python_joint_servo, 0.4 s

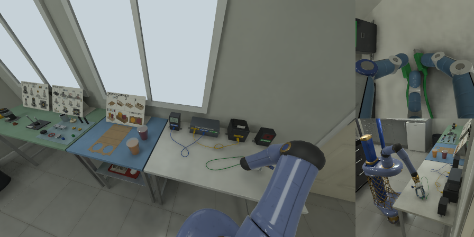R joints 34 56 19 109 40 -48 152, 597 -288 27, 54 -60 -59, -40 43 -81, 22, tips 0 -19 146, 16 9 146, -16 9 146. Torso joints 543. Base. Camera 25 168 780, 77 16 -62, 20 -98 0
arm.servo_j([0.598, 0.974, 0.324, 1.902, 0.700, -0.836, 2.647])
arm.gripper.move(0.022)
arm.move_thumb(0.000, -0.019, 0.146)
arm.move_index(0.016, 0.009, 0.146)
arm.move_middle(-0.016, 0.009, 0.146)
torso.move(0.543)
base.move(0.000, 0.000, 0.000)

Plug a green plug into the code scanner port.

arm.servo_j([0.600, 0.993, 0.323, 1.890, 0.684, -0.841, 2.654])
arm.gripper.move(0.021)
arm.move_thumb(0.000, -0.018, 0.147)
arm.move_index(0.015, 0.009, 0.146)
arm.move_middle(-0.015, 0.009, 0.146)
